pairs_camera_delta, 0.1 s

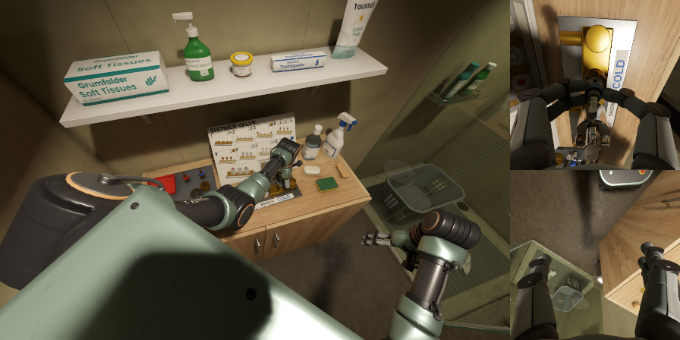R 435 268 604, 0 59 81, -85 -43 31, 126, tips 0 -75 146, 12 74 147, -12 74 147. L 125 60 875, 0 59 81, 31 77 -56, 17, tips 0 18 129, 12 -16 131, -12 -17 130. Base. Head 32 54. Camera 1661, 0 -58 -81

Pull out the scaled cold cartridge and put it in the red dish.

R: position x=+0 y=+0 z=-1 rotation rx=+0.1 ry=+0.1 rz=+0.0 | L: position x=-1 y=-17 z=-25 grip=-15 thumb thumb_x=+0 thumb_y=-5 thumb_z=-2 index index_x=+0 index_y=+4 index_z=-2 middle middle_x=+0 middle_y=+5 middle_z=-2 | base forward=+0 left=+0 turn_left=+0.0
